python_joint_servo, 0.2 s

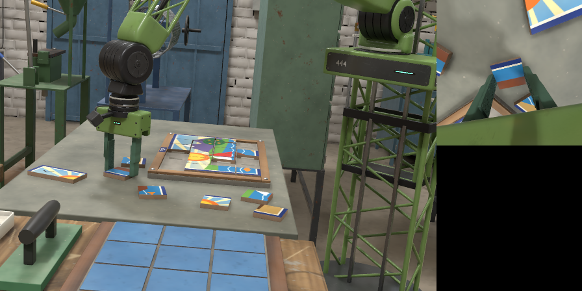R joints 7 67 80 1 34 -23, 998 -119 -3, 0 1 -100, 27 -96 0, 54. Torso joints 816. Base. Camera 1869 878 391, -75 -62 -24, -65 75 8
arm.servo_j([0.127, 1.161, 1.392, 0.010, 0.587, -0.409])
arm.gripper.move(0.054)
torso.move(0.816)
base.move(0.000, 0.000, 0.000)

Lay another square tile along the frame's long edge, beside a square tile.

arm.servo_j([0.127, 1.155, 1.395, 0.009, 0.590, -0.408])
arm.gripper.move(0.043)
